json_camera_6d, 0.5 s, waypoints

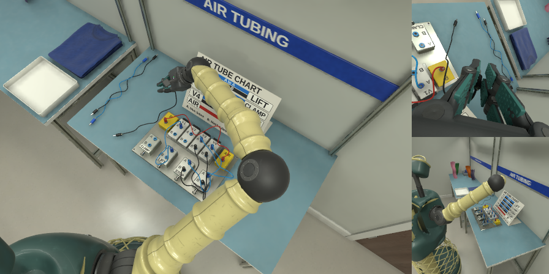R -170 -204 1120, -63 12 77, -13 -99 5, 12. Base. Camera 1191, 0 -43 -90
{"arm": {"position": [-0.170, -0.204, 1.120], "rotation": [-0.769, 0.073, -0.635, -0.133, -0.990, 0.048], "gripper": 0.012}, "base": [0.000, 0.000, 0.000]}

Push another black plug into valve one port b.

{"arm": {"position": [-0.155, -0.145, 1.088], "rotation": [-0.521, 0.587, -0.619, -0.726, -0.687, -0.040], "gripper": 0.000}, "base": [0.000, 0.000, 0.000]}
